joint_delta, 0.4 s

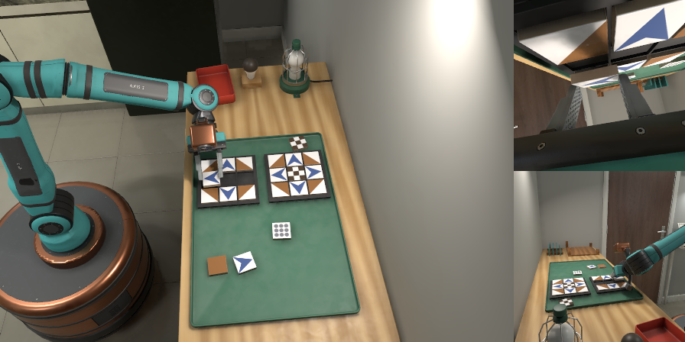R joints -13 3 112 -56 80 114, 664 -48 915, 11 -82 -57, 99 13 1, 49. Camera 843 -811 1935, -3 61 -80, 100 1 -3

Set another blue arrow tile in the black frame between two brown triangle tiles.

R493504499517524514494
